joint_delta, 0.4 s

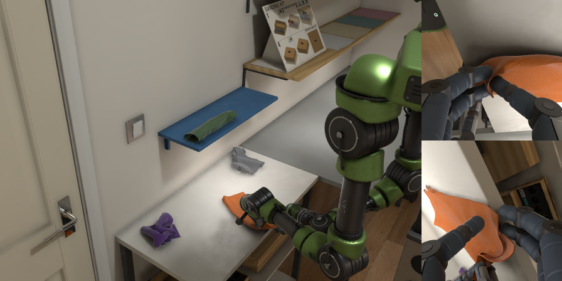R joints -60 -14 85 -87 -75 -64, 406 -50 19, 67 -11 -74, -68 32 -66, 16, tips 0 -17 146, 12 16 146, -12 16 147. L joints -18 -10 99 18 -41 -170, 452 19 42, 1 -43 -90, 99 -14 8, 0, tips 0 6 143, 12 -8 145, -12 -7 145. Torso joints 715. Camera -189 1071 1093, 55 -67 -50, -76 -64 1

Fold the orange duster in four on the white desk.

R488501495503489504488t500507500i500494500m500492500 Lt500494498i500505498m500505498
